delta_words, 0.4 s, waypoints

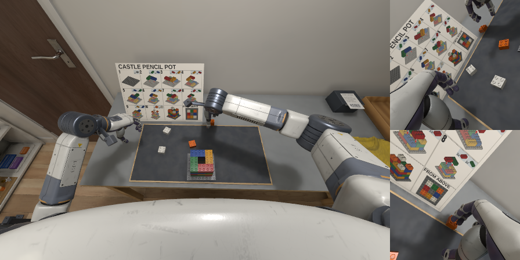R 65 596 428, 0 98 -18, 7 18 98, 54, tips 15 12 125, 23 81 126, 6 82 125, -10 40 66, -22 39 60. L -269 556 327, 0 100 0, -55 0 -83, 54, tips 15 -12 125, 24 -81 125, 6 -81 125, -10 -40 66, -22 -39 60. Base. Head -1 58. Camera 697, 0 85 53, 100 0 0

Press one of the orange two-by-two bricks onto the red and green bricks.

R right 24 down 44 away 63 tipnear 5 cw 2 open 1t500500500i500500500m500500500r500500500l500500499 L right 0 close 1t500500500i500500500m500500500l501500500
